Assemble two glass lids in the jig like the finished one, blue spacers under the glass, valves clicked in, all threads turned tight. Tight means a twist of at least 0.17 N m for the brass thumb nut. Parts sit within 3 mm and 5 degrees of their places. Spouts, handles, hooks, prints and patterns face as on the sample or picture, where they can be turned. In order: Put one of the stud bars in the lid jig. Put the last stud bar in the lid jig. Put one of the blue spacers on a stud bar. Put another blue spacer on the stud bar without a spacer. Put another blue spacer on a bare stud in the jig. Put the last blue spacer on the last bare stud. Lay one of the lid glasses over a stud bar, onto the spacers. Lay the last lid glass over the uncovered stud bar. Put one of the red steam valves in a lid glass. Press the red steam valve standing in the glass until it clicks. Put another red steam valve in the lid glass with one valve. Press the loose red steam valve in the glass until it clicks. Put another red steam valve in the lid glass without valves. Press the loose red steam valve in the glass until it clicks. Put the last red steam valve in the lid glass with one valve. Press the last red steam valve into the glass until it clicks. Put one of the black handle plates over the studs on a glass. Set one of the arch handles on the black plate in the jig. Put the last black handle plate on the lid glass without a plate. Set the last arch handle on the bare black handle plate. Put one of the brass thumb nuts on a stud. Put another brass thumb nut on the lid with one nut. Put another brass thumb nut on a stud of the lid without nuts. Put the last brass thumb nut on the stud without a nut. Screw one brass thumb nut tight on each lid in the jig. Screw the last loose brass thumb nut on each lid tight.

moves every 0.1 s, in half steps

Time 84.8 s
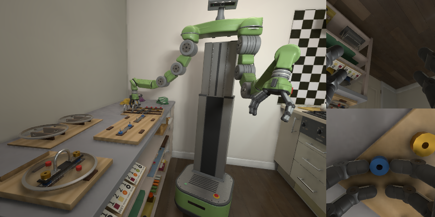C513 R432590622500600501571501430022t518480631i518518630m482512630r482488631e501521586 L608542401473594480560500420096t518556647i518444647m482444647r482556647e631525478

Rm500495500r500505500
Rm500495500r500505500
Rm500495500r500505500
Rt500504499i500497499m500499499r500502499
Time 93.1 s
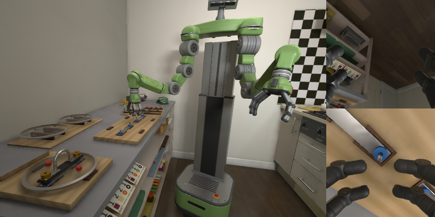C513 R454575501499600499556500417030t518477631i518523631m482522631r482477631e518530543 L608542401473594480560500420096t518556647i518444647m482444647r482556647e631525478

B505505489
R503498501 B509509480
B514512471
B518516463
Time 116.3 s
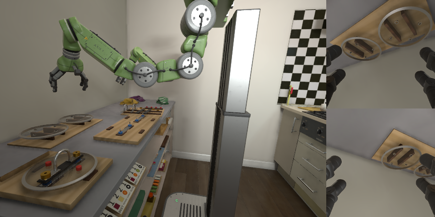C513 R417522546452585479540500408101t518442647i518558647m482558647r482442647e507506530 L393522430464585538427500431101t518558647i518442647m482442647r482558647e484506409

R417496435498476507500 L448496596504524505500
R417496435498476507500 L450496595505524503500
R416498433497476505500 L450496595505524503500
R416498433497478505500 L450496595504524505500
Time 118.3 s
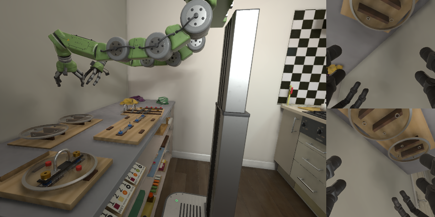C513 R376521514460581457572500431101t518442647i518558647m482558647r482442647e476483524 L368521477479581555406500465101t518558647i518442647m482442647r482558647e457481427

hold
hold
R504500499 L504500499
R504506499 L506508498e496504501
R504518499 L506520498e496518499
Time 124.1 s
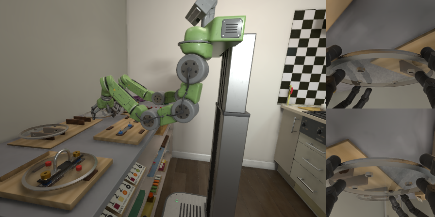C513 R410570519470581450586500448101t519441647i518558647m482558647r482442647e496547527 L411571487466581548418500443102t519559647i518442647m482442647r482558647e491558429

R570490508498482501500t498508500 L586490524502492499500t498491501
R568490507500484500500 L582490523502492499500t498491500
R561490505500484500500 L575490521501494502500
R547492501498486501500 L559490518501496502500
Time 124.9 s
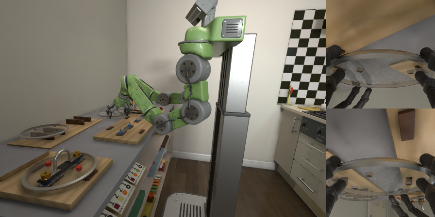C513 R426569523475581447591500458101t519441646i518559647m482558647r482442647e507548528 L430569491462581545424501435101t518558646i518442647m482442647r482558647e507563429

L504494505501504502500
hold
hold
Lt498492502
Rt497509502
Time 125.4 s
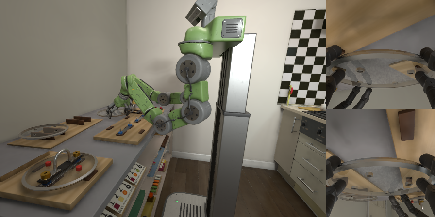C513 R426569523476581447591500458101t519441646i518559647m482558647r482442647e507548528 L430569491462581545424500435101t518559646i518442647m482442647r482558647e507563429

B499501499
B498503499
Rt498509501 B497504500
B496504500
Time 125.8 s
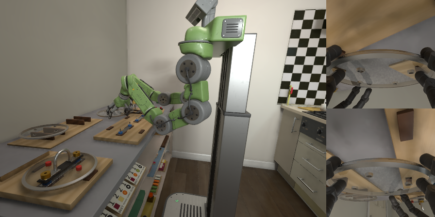C513 R426569522476581447591500458101t518441647i518559647m482558647r482442647e507548527 L431569491462581544424500435102t518559647i518442647m482442647r482558647e507563428

B494504500
Rt499509501 B493505500
B493506500
B493507500
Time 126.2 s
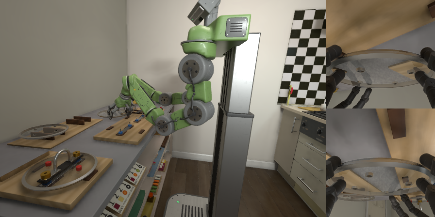C513 R429569519475581447591500458101t518441647i518559647m482558647r482442647e510548524 L433569488462581544424500435102t518559647i518442647m482442647r482558647e510563425

Lt498490501 B493507500
B493507500
Rt499509500 B492507500
B492507500
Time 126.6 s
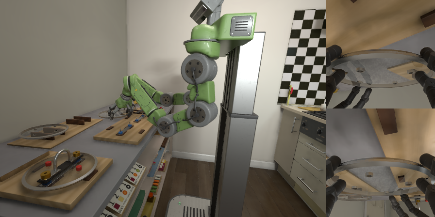C513 R431569516476581447591500458101t518441647i518559647m482558647r482442647e512548521 L435569484462581545424500435101t518559647i518442647m482442647r482558647e512563421

Lt499491500 B492507500
Rt498508501 B493507500
B493506501
B494505501
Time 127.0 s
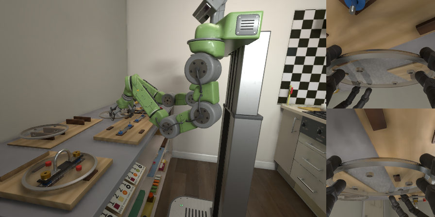C513 R434569512476581447591500458101t519442646i518559647m482558647r482442647e515548517 L438569481462581545424500435100t519558646i518442647m482442647r482558647e515563418

Lt498492501 B495505500
B496504499
B496503500
B497502500
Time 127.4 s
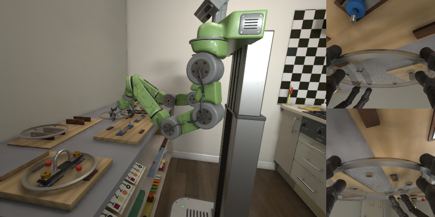C513 R435569510476581447591500458101t519442646i518559647m482558647r482442647e516548515 L439569479462581545424500435101t519558646i518442647m482442647r482558647e516563416

hold
hold
Lt498492502 B499501500
B498502500
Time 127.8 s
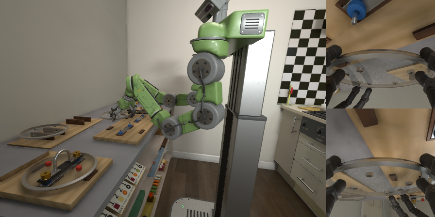C513 R436569510476581447591500458101t519441646i518559647m482558647r482442647e517548515 L440569478462581545424500435101t519558646i518442647m482442647r482558647e517563415

Lt498492502 B497503500
Lt498492501 B496504500
Rt497508502 B495504500
B495505500
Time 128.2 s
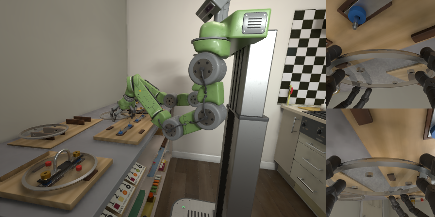C513 R437569508476581447591500458101t518441647i518559647m482558647r482442647e518548513 L441569476462581545424500435101t519559647i518442647m482442647r482558647e518563414

B494506501
Rt498509501 B493507500
B492506500
B492507500
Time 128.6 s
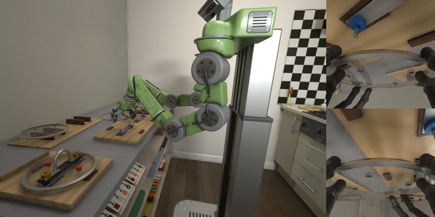C513 R439569505476581447591500458101t518441647i518559647m482558647r482442647e520548510 L443569473462581545424500435102t519559647i518442647m482442647r482558647e520563411

B492507500
B492507500
Rt499509500 B493507500
B493507500
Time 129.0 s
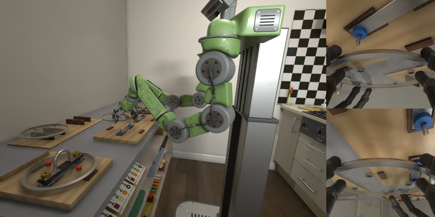C513 R442569501476581447591500458101t518441647i518559647m482558647r482442647e523548506 L446569470462581544424500435102t519559647i518442647m482442647r482558647e523563407

B493506500
B493506500
Lt498492500 B494505500
B495505500
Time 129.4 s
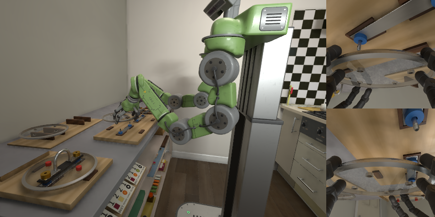C513 R444569498476581447591500458100t518442646i518559647m482558647r482442647e525548503 L448569467462581545424500435102t519559647i518442647m482442647r482558647e525563404

B496504500
B497503500
Rt499507501
Lt498491501
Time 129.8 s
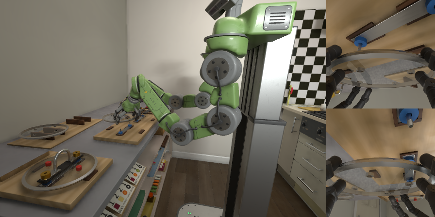C513 R445569496476581447591500458100t518442646i518559647m482558647r482442647e526548502 L449569465462581545424500435102t518559646i518442647m482442647r482558647e526563402

B499501500
hold
B498502500
Lt498491502 B497503500
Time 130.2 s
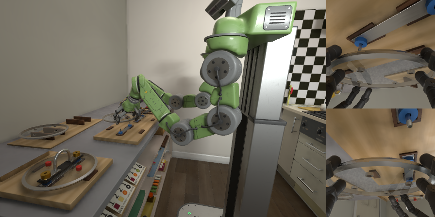C513 R446569496476581447591500458101t519442646i518559647m482558647r482442647e526548501 L450569465462581545424500435101t518559646i518442647m482442647r482558647e527563402

Rt498507502 B495504500
B494505500
B494506500
B493506500
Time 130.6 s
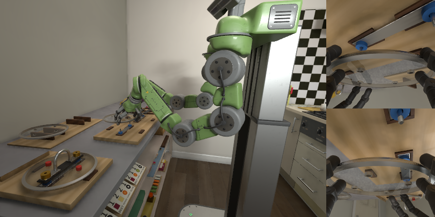C513 R448569494476581447591500458102t519440647i518559647m482558647r482442647e528548499 L452569462462581544424500435101t518559647i518442647m482442647r482558647e528563399

Rt498509501 B493506500
B492507500
Rt498510501 B492507500
B492507500
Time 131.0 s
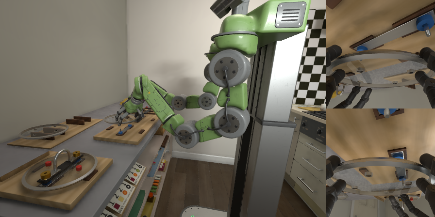C513 R450569490476581447591500458102t519440647i518559647m482558647r482442647e531548495 L454569459462581544424500435101t518559647i518442647m482442647r482558647e531563396

Rt497510500 B493507501
B493507500
Lt498492501 B493507500
B493506500
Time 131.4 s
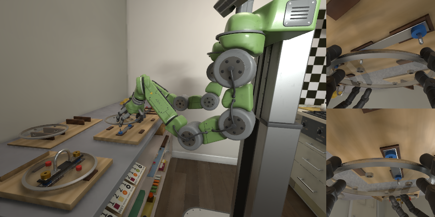C513 R452569487476581447591500458101t518442646i518559647m482558647r482442647e533548492 L456569456462581544424500435101t518559647i518442647m482442647r482558647e534563393

Lt499492500 B494505500
Rt499508501 B495504500
B496504500
Lt498492501 B497503500
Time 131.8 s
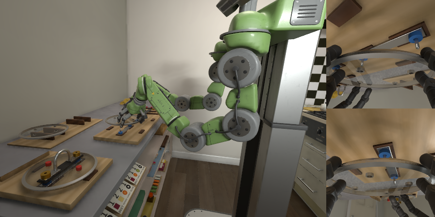C513 R454569484476581447591500458100t518442646i518559647m482558647r482442647e535548489 L459569453462581544424500435101t519559646i518442647m482442647r482558647e535563390

B498502500
hold
B499501500
B498502500
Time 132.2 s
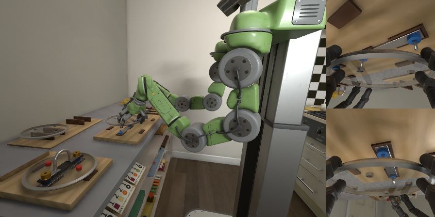C513 R455569483476581447591500458100t518442646i518559647m482558647r482442647e536548489 L459569452462581545424500435102t518559646i518442647m482442647r482558647e536563390

Rt499507502 B496504500
B494505500
B493506500
B493506500
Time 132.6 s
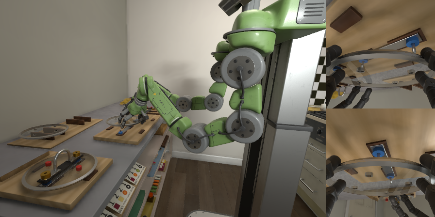C513 R457569481476581447591500458101t519441647i518559647m482558647r482442647e537548486 L461569450462581545424500435102t518559646i518442647m482442647r482558647e538563387

Rt498508501 Lt498491502 B493506500
B494506500
B495505500
Lt498491501
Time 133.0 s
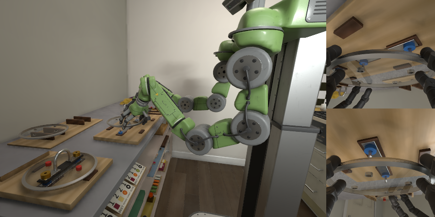C513 R459569478476581447591500458102t519441647i518559647m482558647r482442647e539548483 L463569447462581545424500435101t518559647i518442647m482442647r482558647e540563384

Rt498508500
hold
hold
hold
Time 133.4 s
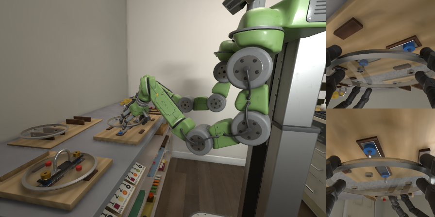C513 R459569478476581447591500458102t519441646i518559647m482558647r482442647e540548483 L463569447462581544424500435101t518559647i518442647m482442647r482558647e540563384

hold
R507496502 L506494517
R509496520t498509501 L510494535
R512498542 L515496556
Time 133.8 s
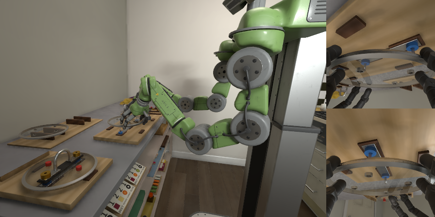C513 R460569481476581447591500458102t519441646i518559647m482558647r482442647e540548484 L464569449462581544424500435101t518559647i518442647m482442647r482558647e540563385

R515498558499496503500 L518496572501504502500
R519498568 L519496582t498492500
R521498573e501476535 L521494588e492494526
R521498575499496503500e502468537 L522494590e489490548
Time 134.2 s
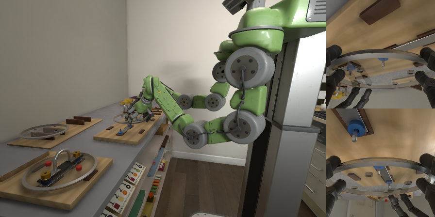C513 R462569494475581447591500458101t519441646i518559647m482558647r482442647e540544491 L466570462462581544424500435101t518559647i518442647m482442647r482558647e539561393

R521498575t497509502 L522494590501504502500t498492501e489486550
R521500575 L522496590
R519498574 L521494588
R519498574 L523494587
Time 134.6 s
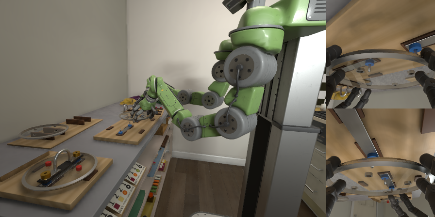C513 R466570511475581446591500458102t518440647i518559647m482558647r482442647e540539500 L470570480462582543424499435102t518559646i518442647m482442647r482558647e537557403

R519498574t498510501 L524494589
R519500569 L522496585
R519500561t499510501 L519496576
R515506544 L515500558
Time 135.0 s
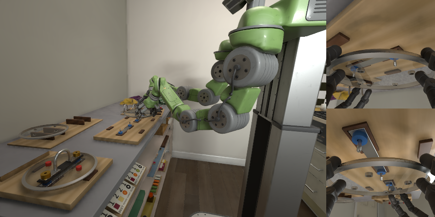C513 R470570530475581446591500458101t518441647i518559647m482558647r482442647e539534510 L474571499462582543424499435102t518560646i518442647m482442647r482558647e536552412

R509510527 L512504540
R504506507 L507502521
hold
Rt499509500 L504492505t499491502
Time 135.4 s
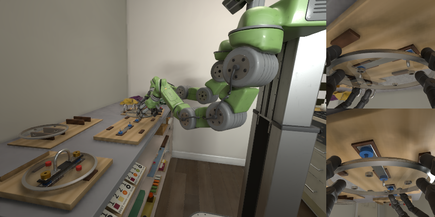C513 R471572535475581446591500458101t518441647i518559647m482558647r482442647e539534512 L475573504462581544424499435102t518560646i518442647m482441647r482558647e537551415

hold
Lt499490502
R501502496t498508501 L501496508
R496508499498496501500 L498500513500504500500t498490501
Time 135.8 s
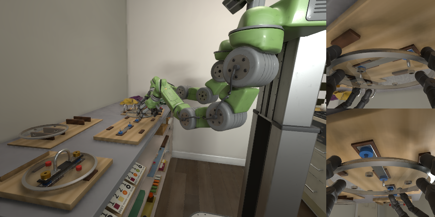C513 R471573535475581447591500458101t519442646i518559647m482558647r482442647e539534513 L475573504462581544424499435102t519559647i518442647m482441647r482558647e537551415

R496510499 L498502513
R496508495498496501500t498508501 L499502509
R499506492 L502500506
R502504489 L503500503
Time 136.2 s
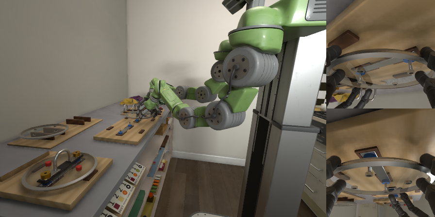C513 R470575536476580445591499458101t519441646i518559647m482558647r482442647e538534514 L474575505462582543424499435101t519559647i518441647m482441647r482558647e536551416

R503504491 L504500505
R501504491 L504498505t497491501
R501504491 L504498505
R501504489 L504500505t497491500
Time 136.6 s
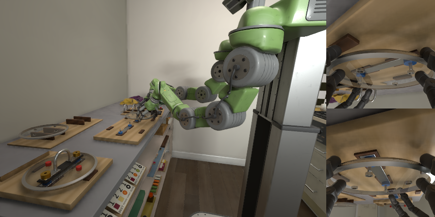C513 R470576536476580446591499458101t519441646i518559647m482558647r482442647e538535514 L474577505462582543424499435101t519559647i518441647m482441647r482558647e536552416

R501502489t498508502
Lt498492500
L501492504
hold
hold
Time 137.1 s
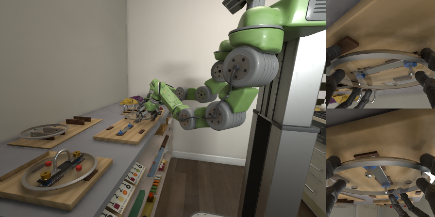C513 R470577536476580446591499458102t519440647i518559647m482558647r482442647e538536514 L474578505462582543424500435101t518559646i518441647m482441647r482558647e536552415

R503504491t497509501 L504496505
R503508491 L504502505
R503510491 L503504503t499491502
R501506491t498510501 L501504504
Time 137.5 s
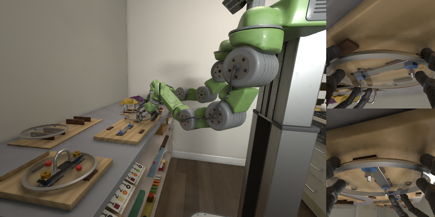C513 R470579536476580446591499458102t518440647i518559647m482558647r482442647e538537514 L474579505462582544424500435102t518559646i518441647m482441647r482558647e536553415

R501506491 L501506504
R499504492 L501506504
R499504496 L502506499i500503501
R500502500t499509500 L503502495
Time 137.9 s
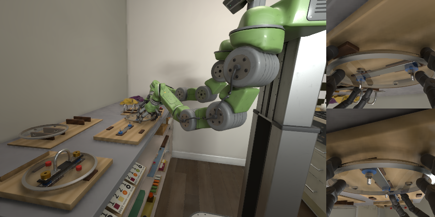C513 R470580536476580446591499458101t517442647i518560646m482559647r482442647e538537514 L475580505463582544424500435105t518559647i518438646m482441647r482558647e537553415

R501502504 L503502491i500506501
R504502507t500506500 L505500490
R507502508i500497501 L508500487t500494500i500507501
R510502509t501502501 L509500489
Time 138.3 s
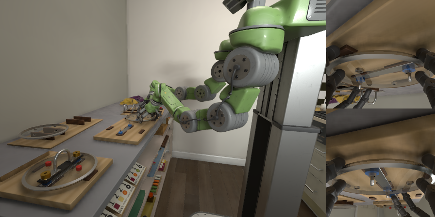C513 R470580538476580445591499459098t517447647i518561646m482559647r482442647e537536516 L475580503463581545423500436096t517553648i518441646m482441647r482558647e537554413

R508502506t501500501i500496501 L506502494t501499499i500505501
Rt501498500 L503502497t501505499
Rt501497500 Lt501507499i500502501
Rt502497499i500497500 Lt501506500
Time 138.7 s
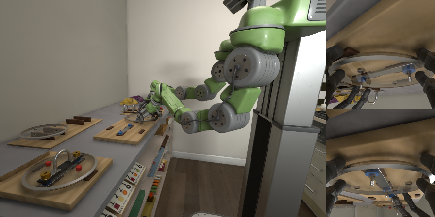C513 R470580539476580445592500460097t517446647i518559647m482559647r482442647e537535516 L476579502463581545423500436095t518555647i518444647m482441647r482558647e538555412

R504500499t501496499 L501498496i500501501
R504482499t501496499 L501482496i500500501
R502460499t501496500 L499460498
R504446499t500498500i500501500e499456503 L502446499i500498500e494488508
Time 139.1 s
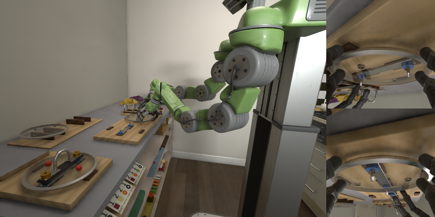C513 R470576539476580445592500460099t519442646i518557647m482559647r482442647e537533517 L476576502463581545423500436099t519558647i518444648m482441647r482558647e537553413

R505446496 L503448497i500498499
R503466495 L503466497
Ri500501500 L501486497
R501498497
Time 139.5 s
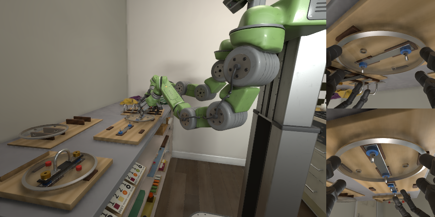C513 R470569539476580445592500460101t518441647i518558647m482559647r482442647e537527516 L476569502462581544423499436100t519558647i518442647m482441647r482558647e537551415

hold
hold
hold
R504496494 L501498496
